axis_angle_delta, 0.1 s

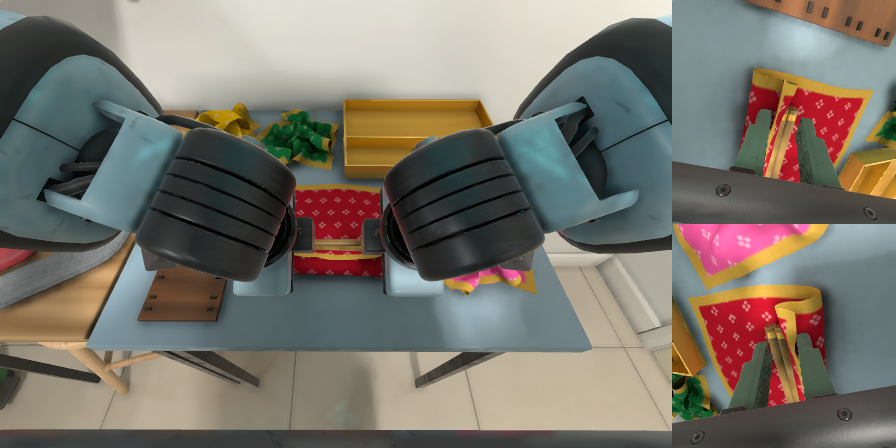R 435 -71 43, 41 0 -91, -91 0 -41, 24. L 437 68 45, 42 0 -91, 91 1 42, 24. Base. Head 0 54. Camera 244 0 365, 58 0 -81, 0 -100 0

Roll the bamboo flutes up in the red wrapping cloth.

right position: 0.3 0.0 0.2; rotation: 0.00 1.00 0.00 1.0
left position: 0.3 0.0 0.2; rotation: 0.00 1.00 0.00 1.0
